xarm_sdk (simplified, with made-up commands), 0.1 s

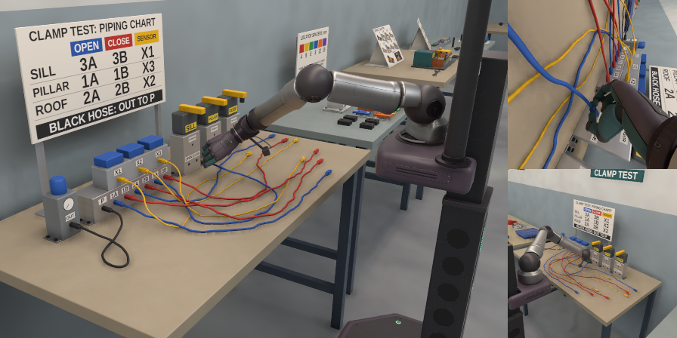R 713 160 43, 73 -11 -67, 5 99 -10, 2, tips 15 35 107, 19 58 108, 6 45 62, -10 43 55, -22 42 51. Base. Camera -214 1517 671, 45 -82 -37, -87 -49 2
arm.set_servo_cartesian([713.2, 159.7, 42.7, -171.2, 47.3, -176.3])
arm.set_gripper_position(21)
arm.move_thumb(15.3, 34.6, 106.6)
arm.move_index(18.9, 58.4, 108.0)
arm.move_middle(6.3, 45.4, 62.2)
arm.move_ring(-10.1, 43.4, 55.5)
arm.move_little(-22.5, 42.4, 50.9)
base.move(0.0, 0.0, 0.0)

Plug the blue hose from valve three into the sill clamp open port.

arm.set_servo_cartesian([731.0, 179.2, 29.3, -172.0, 45.7, -174.9])
arm.set_gripper_position(0)
arm.move_thumb(18.6, 51.0, 96.5)
arm.move_index(21.6, 42.4, 97.8)
arm.move_middle(6.3, 45.4, 62.1)
arm.move_ring(-10.2, 43.6, 55.2)
arm.move_little(-22.1, 42.4, 51.1)
